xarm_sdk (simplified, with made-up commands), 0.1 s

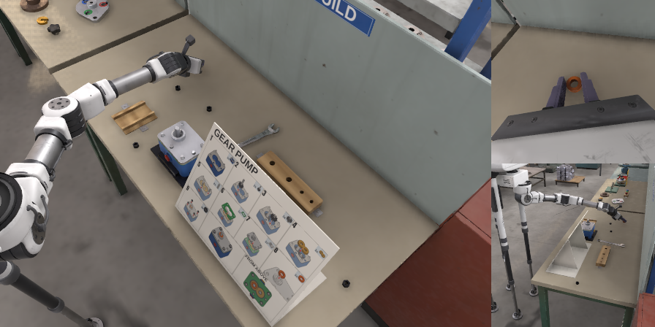R 960 443 40, 72 40 -57, 49 -87 1, 29. Base. Camera 372 -506 998, 38 42 -82, 77 -63 3
arm.set_servo_cartesian([959.8, 442.7, 40.4, 178.6, -54.9, 30.8])
arm.set_gripper_position(222)
base.move(0.0, 0.0, 0.0)

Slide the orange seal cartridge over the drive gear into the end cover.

arm.set_servo_cartesian([941.3, 427.8, 77.4, 178.6, -54.9, 30.8])
arm.set_gripper_position(184)
